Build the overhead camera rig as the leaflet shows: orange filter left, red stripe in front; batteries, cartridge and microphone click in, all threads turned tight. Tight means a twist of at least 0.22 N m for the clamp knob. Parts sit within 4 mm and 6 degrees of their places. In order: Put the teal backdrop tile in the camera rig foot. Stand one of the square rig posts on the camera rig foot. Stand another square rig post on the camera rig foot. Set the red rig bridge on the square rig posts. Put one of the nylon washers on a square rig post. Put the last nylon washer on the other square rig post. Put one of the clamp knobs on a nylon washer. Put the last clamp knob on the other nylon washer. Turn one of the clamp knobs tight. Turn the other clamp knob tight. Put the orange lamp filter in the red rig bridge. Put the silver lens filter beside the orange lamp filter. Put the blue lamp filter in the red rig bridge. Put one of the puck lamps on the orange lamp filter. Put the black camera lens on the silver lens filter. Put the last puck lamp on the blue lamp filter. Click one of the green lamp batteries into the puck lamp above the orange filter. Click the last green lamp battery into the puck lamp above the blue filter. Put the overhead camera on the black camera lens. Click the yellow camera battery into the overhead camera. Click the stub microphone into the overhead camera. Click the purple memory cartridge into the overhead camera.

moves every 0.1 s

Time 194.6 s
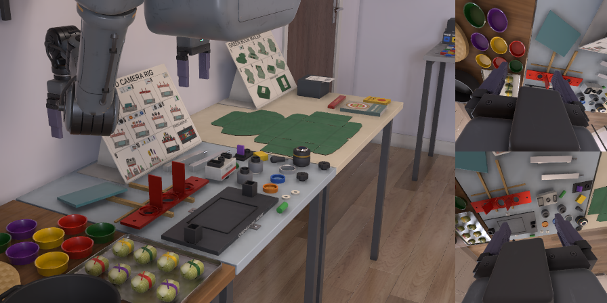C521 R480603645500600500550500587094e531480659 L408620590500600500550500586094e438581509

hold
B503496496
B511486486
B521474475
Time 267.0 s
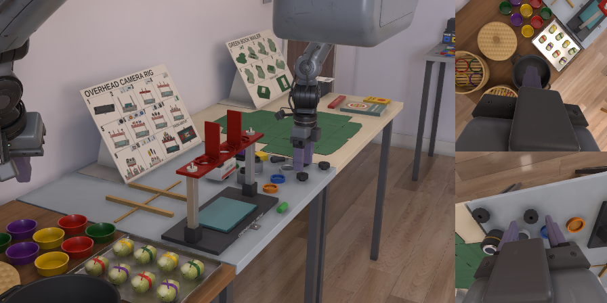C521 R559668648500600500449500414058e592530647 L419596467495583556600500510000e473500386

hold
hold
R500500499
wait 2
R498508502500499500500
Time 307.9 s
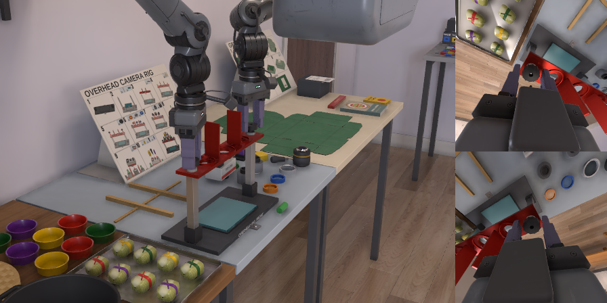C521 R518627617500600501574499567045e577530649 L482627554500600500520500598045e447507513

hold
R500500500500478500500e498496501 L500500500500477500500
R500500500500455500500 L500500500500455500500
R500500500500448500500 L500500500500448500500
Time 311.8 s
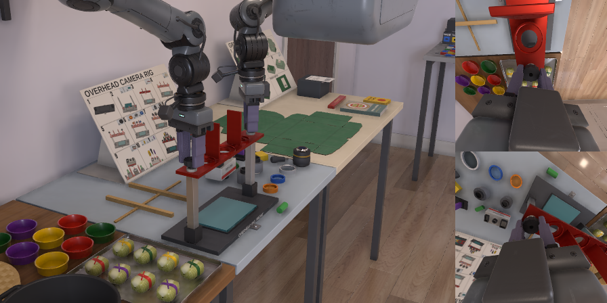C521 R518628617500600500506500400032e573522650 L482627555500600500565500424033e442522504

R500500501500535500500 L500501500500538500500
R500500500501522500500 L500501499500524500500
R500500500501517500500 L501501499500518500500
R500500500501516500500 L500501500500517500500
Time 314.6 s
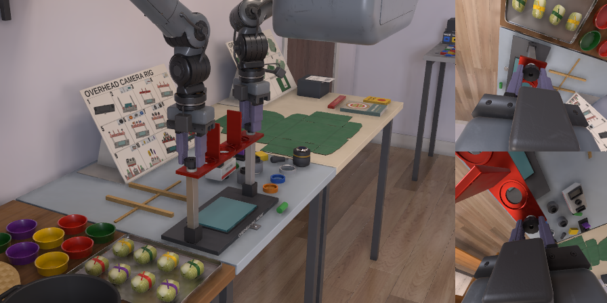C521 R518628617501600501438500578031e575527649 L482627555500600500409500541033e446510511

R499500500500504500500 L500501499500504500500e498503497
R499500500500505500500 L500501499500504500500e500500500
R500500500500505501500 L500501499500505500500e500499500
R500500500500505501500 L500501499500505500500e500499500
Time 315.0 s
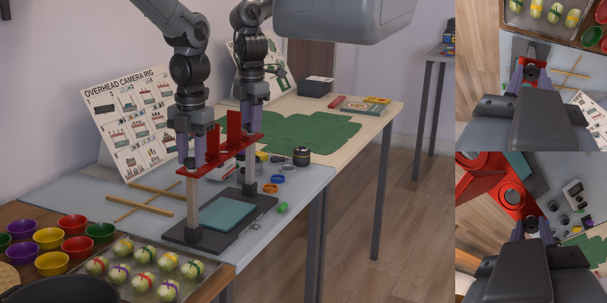C521 R518628617501600501444500583032e576527649 L482627555500600500412500548033e446510511

R499500500500504500500 L500501499500504500500
R499500500500504500500 L500501499500504500500
R500500500500505500500 L500501499500504500500
R500500500500505501500 L500501499500505500500
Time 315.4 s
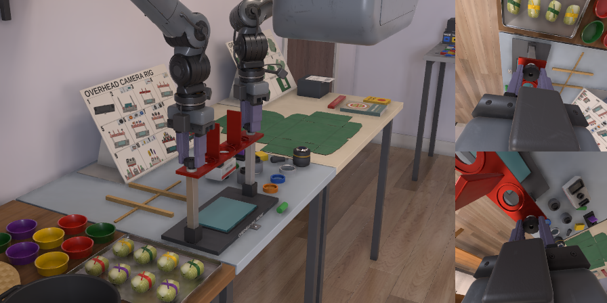C521 R518628617501600500449500586031e576527649 L482627555500600500415500553033e446509512

R500500500500505500500 L500501499500505500500
R500500500500499500500 L500500500500498500500
hold
hold
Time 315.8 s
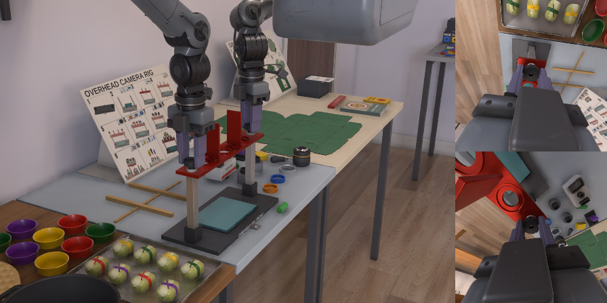C521 R518628617501600500450500587031e576527649 L482627555500600500416500554033e446509512

hold
hold
R500500500500504500500 L500500500500504500500
R500500500500508500500 L500500500500508500500
R500500500500506500500 L500500500500506500500
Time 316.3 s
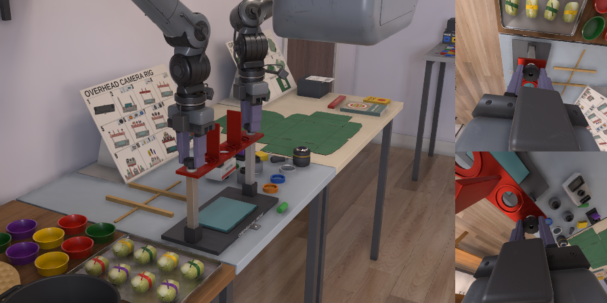C521 R518628617501600500455500589031e576528649 L482627555500600500419500559033e446509512

hold
hold
R500500500500512500500 L500500500500505500500
R500500500500522500500 L500500500500508500500
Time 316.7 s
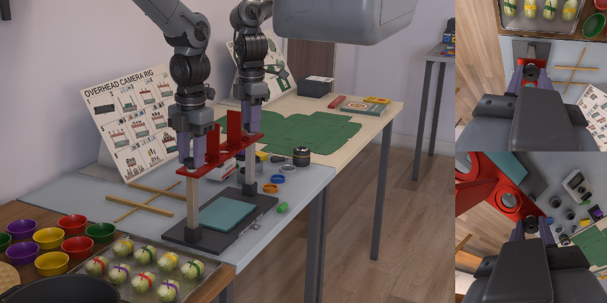C521 R518628617501600500462500593031e576528649 L482627555500600500421500562033e446508512

R500500500500516500500 L500500500500506500500
hold
hold
R500500500500511500500
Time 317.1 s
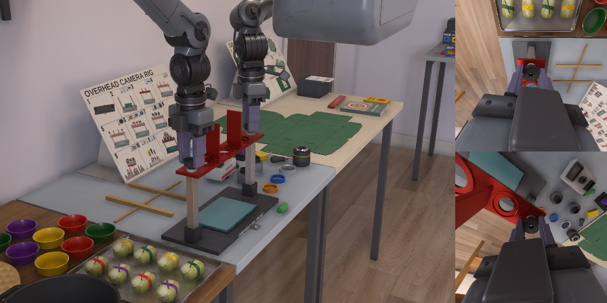C521 R518628617501600500474500597031e576528649 L482627555500600500424500565033e446508512

R500500500500519500500
R500500500500514500500
hold
R500500500500503500500
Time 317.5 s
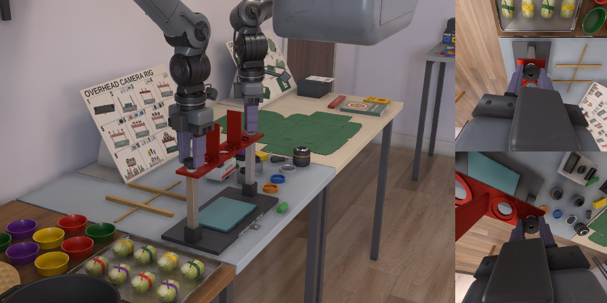C521 R518628617501600500491500600031e577529649 L482627555500600500424500565033e446508512

hold
L500500500500501500500
L500500500500506500500e498505497
L500500500500510500500e496507494
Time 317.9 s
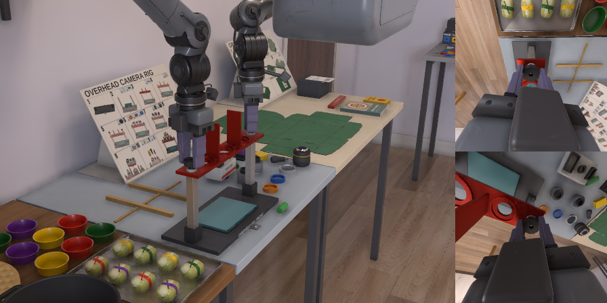C521 R518628617501600500491500600031e577529649 L482627555500600500425500566033e446509512

L500500500500507500500
hold
hold
R500500500500501500519 L500500500500502500517
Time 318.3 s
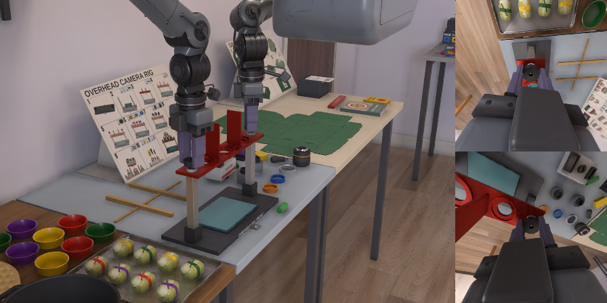C521 R518628617501600500492500600031e577529649 L482627555500600500430500571033e446510511

hold
L500500500500501500500
hold
hold
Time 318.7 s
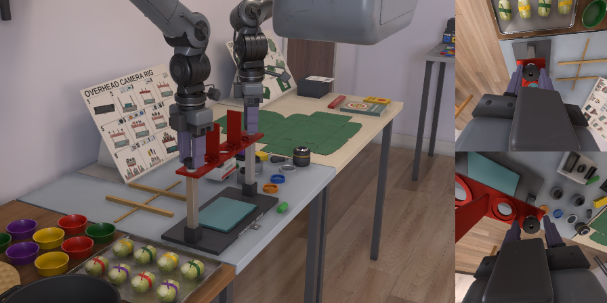C521 R518628617501600500492500600050e577529649 L482627555500600500430500572041e446510511

hold
hold
hold
R500496500 L500496500
R500489500 L500489500
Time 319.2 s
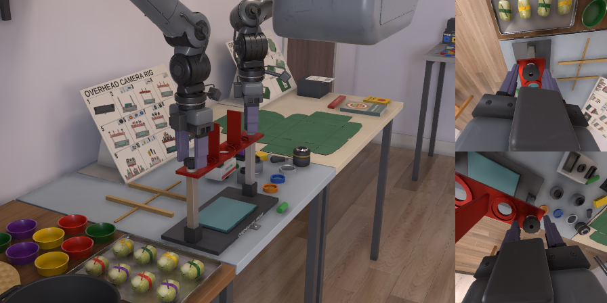C521 R518627617501600500492500600050e577528649 L482627554500600500431500572050e446509511

R500484500 L500484500
R500483500 L500484500
R499487500 L500487500
hold
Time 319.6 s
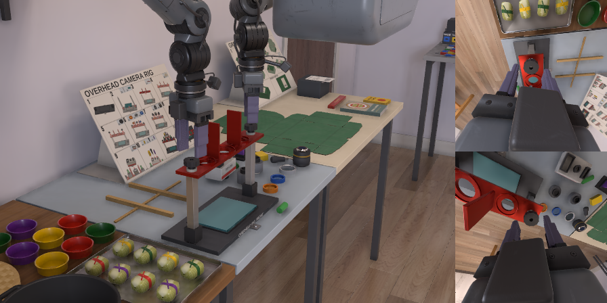C521 R518620617501600500492500600050e578526650 L482620555500600500431500572050e445505510

R500499500
hold
hold
R500498500e499495501 L500498500
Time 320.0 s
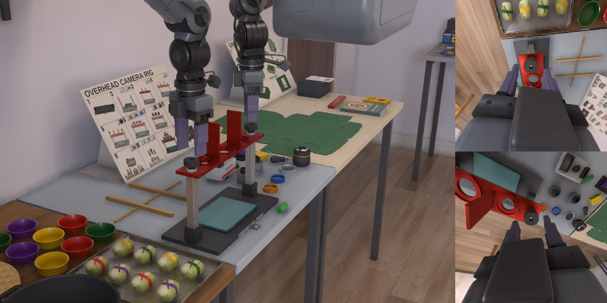C521 R518620617501600500492500600050e578526650 L482620555500600500431500572050e445505510

R500492500e498489501 L500492500e499492499
R500484500e500485500 L500483500e499484499
R500477500e501480500 L499477500e499478499
R500475500e500478500 L499476500e499476499
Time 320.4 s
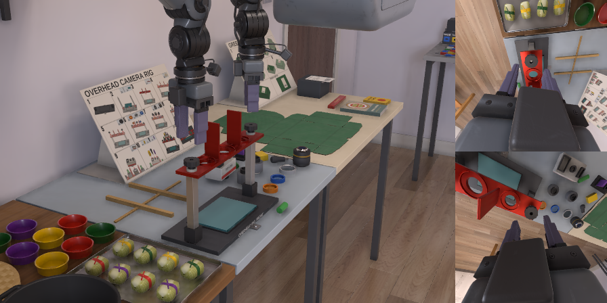C521 R518612617501600500492500600050e578519650 L482611554500600500431500572050e444498510

R500478500e499479500 L500478500e500479500
R500482500e499481500 L500481500e500482500
R500483500e500483500 L500483500e500483500
R500485500e500484500 L500485500e500484500
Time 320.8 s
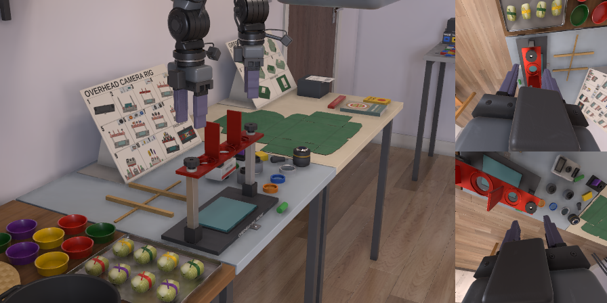C521 R518604617501600500492500600050e578510650 L482604554500600500431500572050e444489509

R500491500e499487499 L500491500e501488501
R500497500
hold
hold
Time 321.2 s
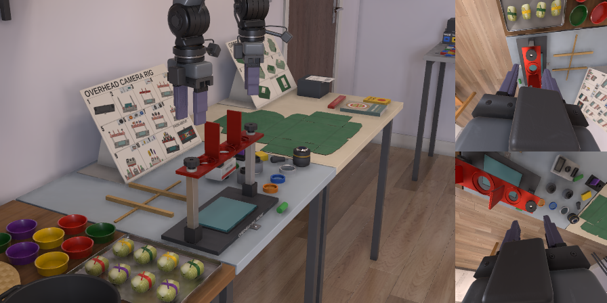C521 R518602617501600500492500600050e577507650 L482602554500600500431500572050e445487510

hold
hold
B498496505
B491487518
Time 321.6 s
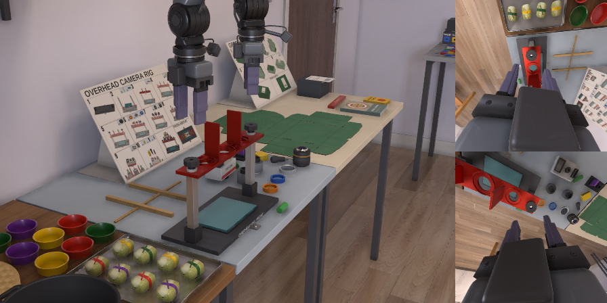C521 R518602618501600500491500600050e577507650 L482602554500600500430500571050e445486510

B483474534
B477463549
B473455559
B471451563
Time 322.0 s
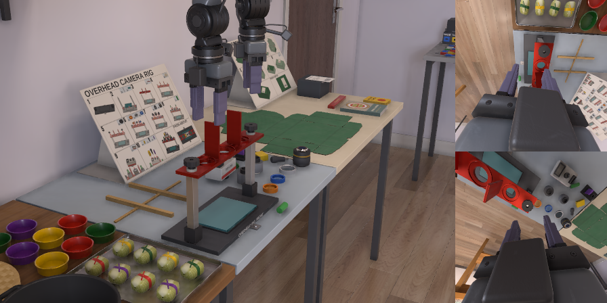C521 R519602620501600500478500598050e573507661 L492602553500600500421500562050e461486503

B471452562
B474457556
B479466546
B484476532
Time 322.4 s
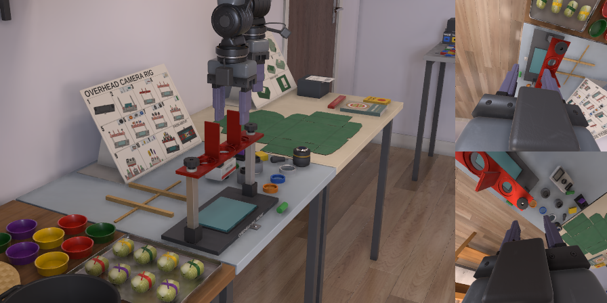C521 R519602624501600500460500592050e565507673 L505602553500600500411500546050e483486499

B493489514
hold
hold
hold
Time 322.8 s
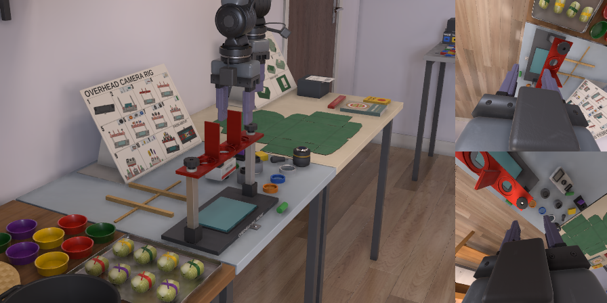C521 R519602624501600500459500591050e564507675 L506602553500600500411500545050e486486499

hold
hold
R506513503499499502518 L499500499498492500500
R512528506497497503500 L498500498496484501500
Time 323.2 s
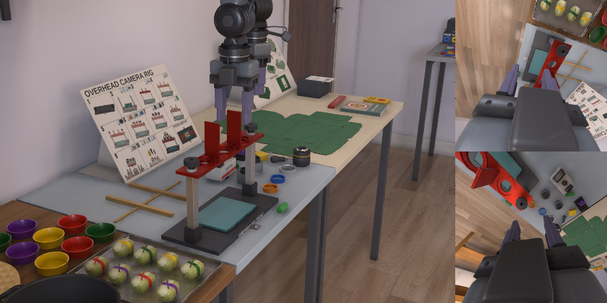C521 R521606625499600499458500591050e566507675 L505601553500600498407501537050e486487499

R520541511496489503500 L499501497493476501500
R524550513495480504500 L497501496491469501500
R526557514496474503500 L497500494491466500500
R525560514496469503500 L496499491491465499500
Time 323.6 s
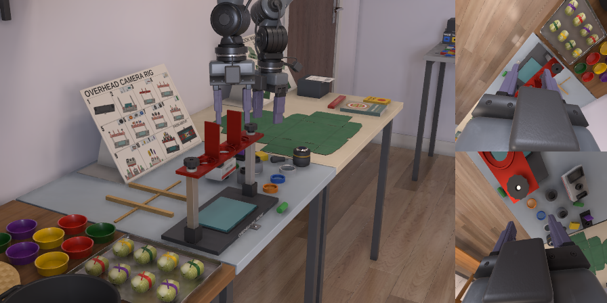C521 R531629631497600492431504573068e576512677 L504602550503599485400502490050e487491502

R521561510496465503500e498518494 L496498488490465499500
R517561508498464502500e486524489 L497497487491465498500e500506495
R507560502499463502500e478531482 L497497484492465496500e497498491
R499558496499464503500e473534476 L495496481492465495500e496499484
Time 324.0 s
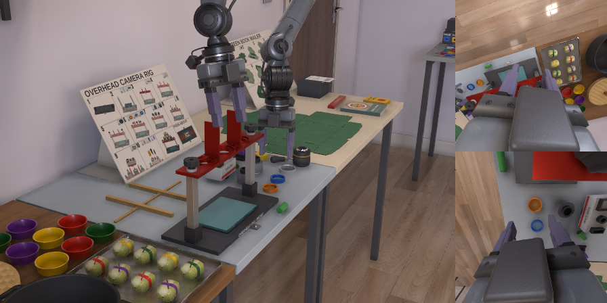C521 R537656633500599487403503525068e571523672 L503600544518596477420501440050e486493500

R492546493500471503500 L496495481493465494500e495504474
R489532492501480502500 L497495479494465493500
R492516495501490501500 L496494477495465493500
R497504498500497501500 L495494476496465493500e496502456
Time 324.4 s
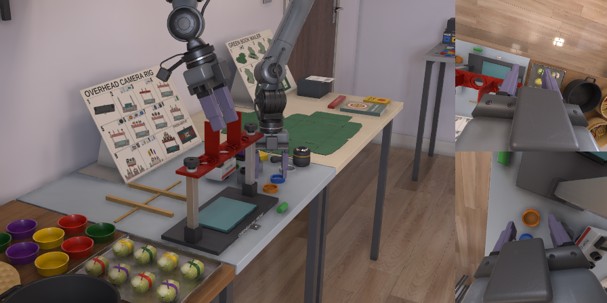C521 R533668630500599488400500500068e562533663 L501598534539591485463500407050e483496485

L496494476497465492500e499498452
L494493474498465492500
L494492471500465492500
L493491471501465492500
